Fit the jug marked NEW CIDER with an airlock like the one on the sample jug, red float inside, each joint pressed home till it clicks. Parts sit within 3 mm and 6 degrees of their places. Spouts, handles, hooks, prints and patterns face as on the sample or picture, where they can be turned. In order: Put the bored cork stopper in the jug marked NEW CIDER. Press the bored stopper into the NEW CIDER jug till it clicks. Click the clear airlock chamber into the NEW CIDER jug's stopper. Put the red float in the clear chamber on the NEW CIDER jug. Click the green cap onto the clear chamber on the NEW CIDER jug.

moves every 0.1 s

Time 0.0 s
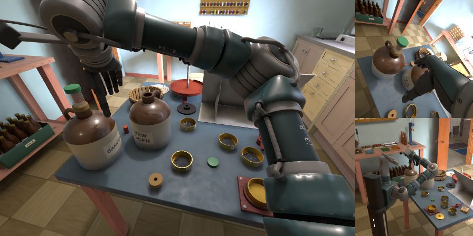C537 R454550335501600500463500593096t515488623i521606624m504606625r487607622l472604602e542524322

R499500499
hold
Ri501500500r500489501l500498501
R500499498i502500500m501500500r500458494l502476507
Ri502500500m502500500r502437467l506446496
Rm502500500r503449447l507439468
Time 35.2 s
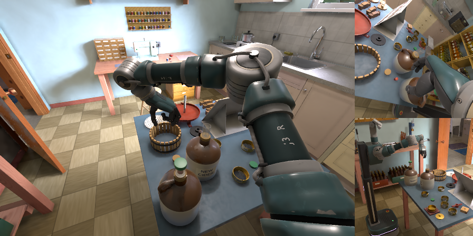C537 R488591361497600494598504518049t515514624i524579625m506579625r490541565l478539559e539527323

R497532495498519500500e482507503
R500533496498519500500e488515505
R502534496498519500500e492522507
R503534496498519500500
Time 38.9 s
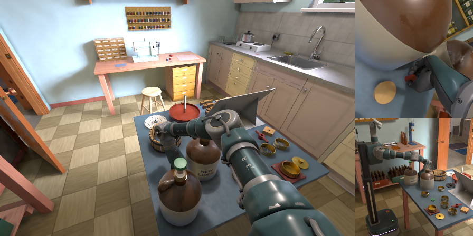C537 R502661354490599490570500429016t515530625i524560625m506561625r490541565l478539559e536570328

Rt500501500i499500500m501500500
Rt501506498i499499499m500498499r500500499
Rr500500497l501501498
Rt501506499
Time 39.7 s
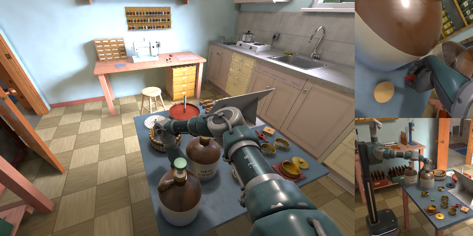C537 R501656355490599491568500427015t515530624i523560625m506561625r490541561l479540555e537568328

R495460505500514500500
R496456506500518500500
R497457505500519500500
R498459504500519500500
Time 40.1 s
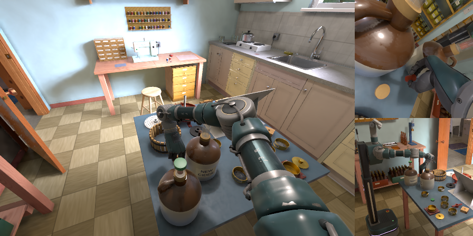C537 R500639358488599494548500412015t515530624i523560625m506561625r490541561l479540555e542560329

R499461504500520501500
R501463503499520501500
R502464503499520500500
R502465502499519500500
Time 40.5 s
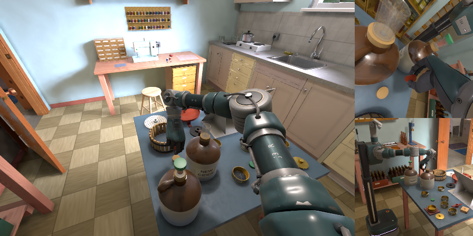C537 R500624360487599497521500402015t515530624i523560625m506561625r490541561l479540555e549553328

R503466502500519500500e515482496
R505467501500520500500e518483495
R507467501500520500500
R508467501500519501500
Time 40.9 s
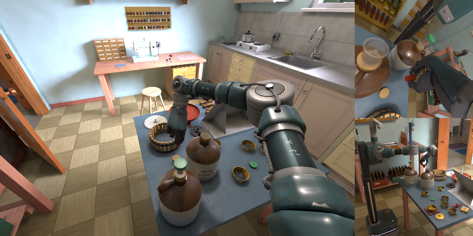C537 R502610361487599501493500400015t515530624i523560625m506561625r490541561l479540555e557546326

R509467501500519501500
R511468500499520500500
R514469500499520500500
R516469500500519500500
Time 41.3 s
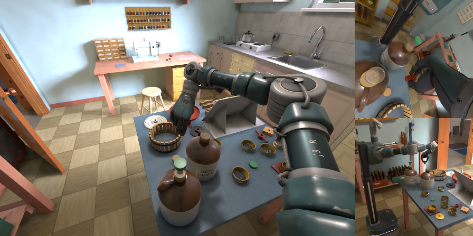C537 R508597362487599505466500406015t515530624i523560625m506561625r490541561l479540555e567541322

R520470500500519501500
R525472500500520501500
R530476501500519500500
R533481502500518500500
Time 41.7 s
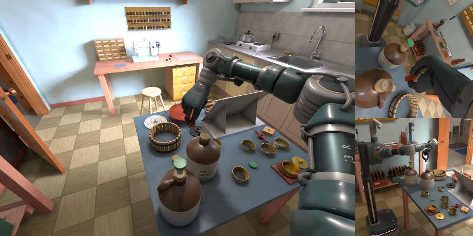C537 R518587364489599509442500419015t515530624i523560625m506561625r490541561l479540555e579538316

R533488502500516500500e524498485
R531495502500513500500
R524498501500509500500
R517501501500506500500
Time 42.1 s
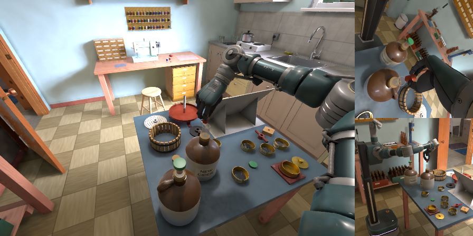C537 R530584365490599510429500430015t515530624i523560625m506561625r490541561l479540555e588538310

R509501500
R503500499500501499500
hold
Rt499504499i500498500r500501499
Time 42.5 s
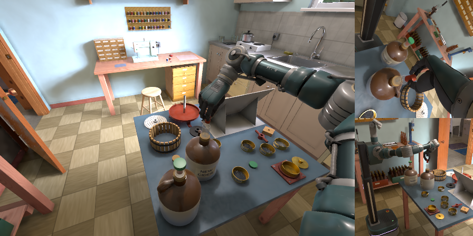C537 R532585365491599510427500431015t515530624i523560625m506561625r490541561l479540555e589539309

hold
R499502499
R499507499499500501500
R499510499498500501500
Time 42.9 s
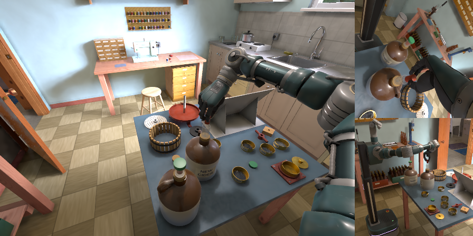C537 R532587366490599509427499431015t515530624i524559625m506561625r490542561l479540555e589539309

R499510499498500501500
R499508499
R499508498
R500507498
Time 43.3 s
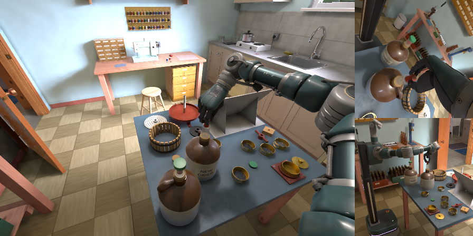C537 R531591365489599508427498431015t515530624i524559625m506561625r490542561l479540555e589541310

R500507498
R499507499
R499508499
R499506498
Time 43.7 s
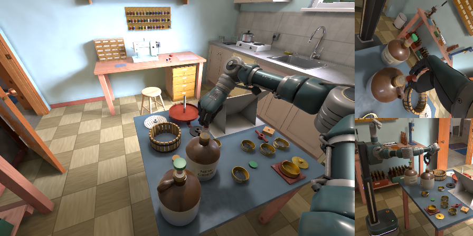C537 R531594366489599508427498431015t515530624i524559625m506561625r490542561l479540555e589542310

hold
hold
hold
Rt500503499m500498499
Rt500501500i500499500m500499500
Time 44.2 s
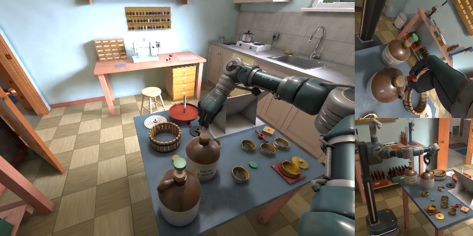C537 R531594365489599508427498431015t515530624i524559625m506561625r490542561l479540555e589542310

Rt500499500i500501500m500501500
Rt500499500i500502500m500502500
Rt500498500i500503500m500502500
Rm500502500
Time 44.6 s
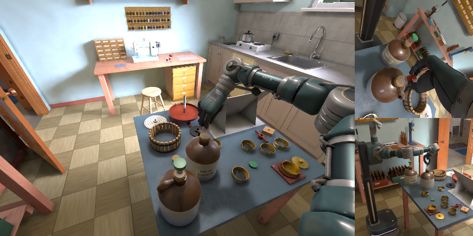C537 R531594365489599508427498431018t515529624i524561625m506563625r490542561l479540555e589542310

Rt500499500i500503500m500502500r500500501l500500501
Rt500501500i500503500r500500502l500499502
Rl500499503
Rr500500502
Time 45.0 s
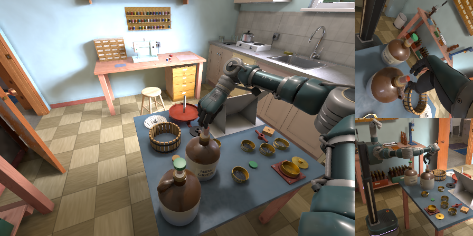C537 R531594365489599508427498431021t515528624i524565626m506565625r490542562l478540557e589542310

Rr500500502l500500502
Rr500500502
Rl501500501
Rr500499501
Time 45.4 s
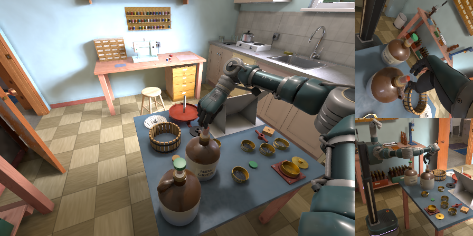C537 R531594365489599508427498431021t515529624i524565626m506565625r490542565l478539559e589542310

Rr500499501
Rl500500501
hold
Rt500497500i500503500m500503500
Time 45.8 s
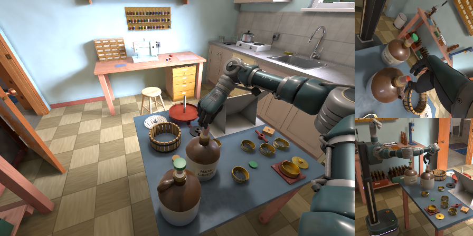C537 R531594365489599508427498431021t515529624i524565626m506565625r490541566l479539560e589542310

Rt500491500i500508500m500509500
Rt500486500i500513500m500514500
Rt500483500i500516500m500516500
Rt500482500i500518500m500517500
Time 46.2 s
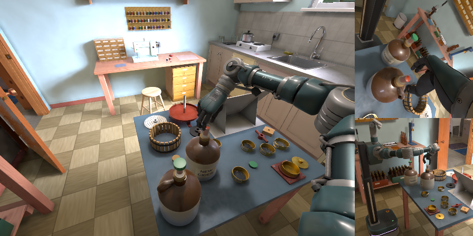C537 R531594365489599508427498431053t515513624i524581626m506581625r490541566l479539560e589542310

Rt500482500i500518500m500517500
Rt500482500i500518500m500518500
Rt501483499m500517500
Ri500509498
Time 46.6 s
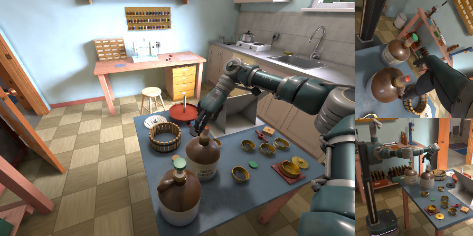C537 R531594365489599508427498431096t515490624i524602626m506603626r490541566l479539560e589542310

hold
hold
R497496497
R493493494499500498500
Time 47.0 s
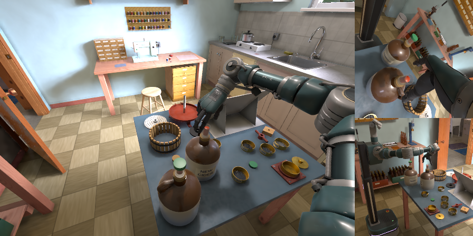C537 R531593365490599508427498431096t515488623i524602626m506606626r490541566l479539560e589542310

R485492487497500496500
R479493481496500494500
R477496480495500494500
R480498482496500495500e492493504
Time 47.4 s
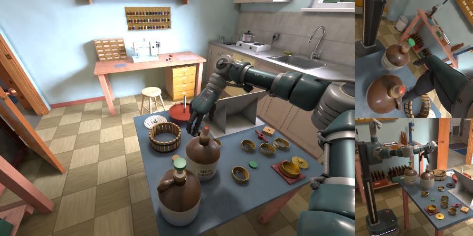C537 R523591358498600502427500431096t515488623i524602626m506606626r490541566l479539560e587540311

R485502487497500497500
R491502491499500498500
R496502495
hold
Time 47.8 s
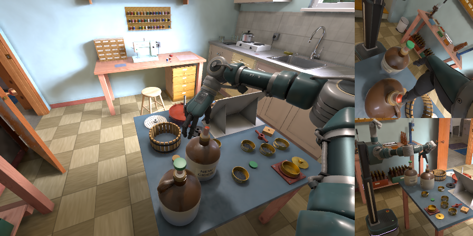C537 R521592356500600500427500431096t515488623i524602626m506606626r490541566l479539560e586538312

hold
R501504497
R502508496
R502509496
R501508497
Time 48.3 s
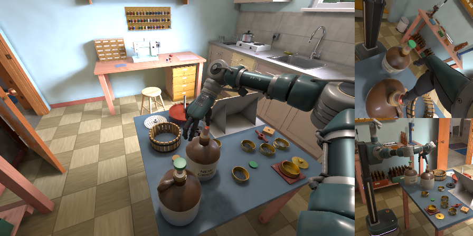C537 R521595355500600500427500431096t515488623i524602626m506606626r490541566l479539560e587539311

R500507498
R499505499
hold
R498501499
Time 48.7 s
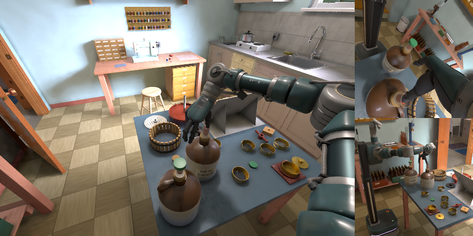C537 R521597355500600500427500431096t515488623i524602626m506606626r490541566l479539560e587540311

R498500499
R497499500
R497499500
hold
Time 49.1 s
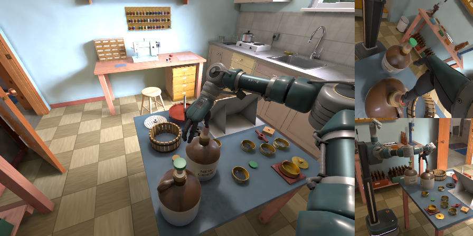C537 R521597355500600500427500431096t515488623i524602626m506606626r490541566l479539560e586540312

R499497499
R499493498
R499489498
R499487498
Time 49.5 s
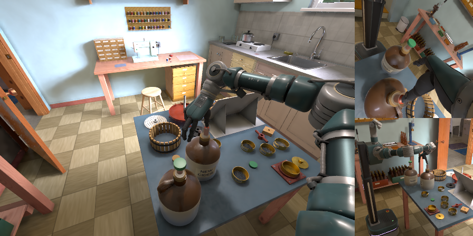C537 R520595355500600500427500431096t515488623i524602626m506606626r490541566l479539560e586540312

R499487499
R499488499
hold
R500497498
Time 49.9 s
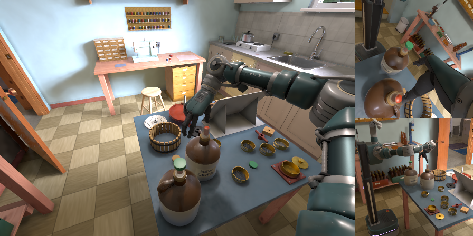C537 R520591356500600501427500431096t515488623i524602626m506606626r490541566l479539560e586538312

hold
hold
R501506498
R503513497
R503514497
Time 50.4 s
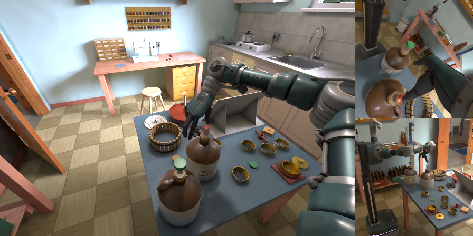C537 R521593355500600501427500431096t515488623i524602626m506606626r490541566l479539560e586539311

R501509498
R500506499
R499506498
R499504499
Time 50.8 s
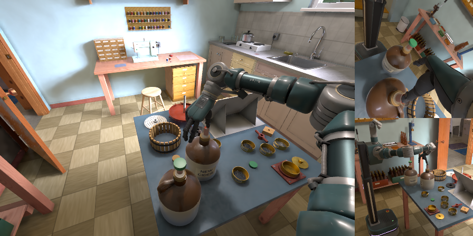C537 R521597355500600500427500431096t515488623i524602626m506606626r490541566l479539560e587541311

R498501499
R498500500
R497499499
R498499499
